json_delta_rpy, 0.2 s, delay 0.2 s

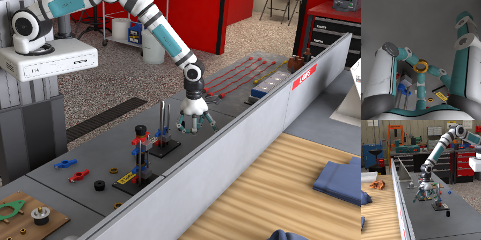R 560 387 914, 5 4 -100, 23 -97 -2, 27, tips 0 -21 132, 94 -31 143, 13 17 132, -13 17 132, -94 -31 143. Camera 1576 -612 1670, -66 60 -44, 65 75 5

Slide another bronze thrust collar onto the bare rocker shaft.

{"arm": {"position": {"x": -10.8, "y": -2.2, "z": 31.1}, "rotation": {"roll": -0.1, "pitch": -0.5, "yaw": 8.1}, "grip": 0.08, "index": {"index_x": 4.0, "index_y": -1.5, "index_z": -2.2}}}
